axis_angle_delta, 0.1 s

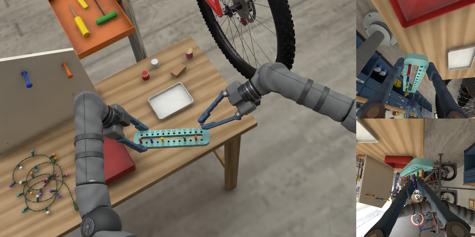R 607 110 197, -9 87 -49, -95 -22 -22, 7. L 640 317 149, -11 -42 -90, 97 -25 0, 58. Camera 67 217 1245, 48 -3 -87, -25 -96 -11

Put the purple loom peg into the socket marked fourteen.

right position: 0.1 0.9 -0.5; rotation: 0.68 0.49 -0.55 12.7; gripper: 0.6
left position: 0.0 0.0 0.0; rotation: -0.83 0.55 0.01 0.2; gripper: 4.9
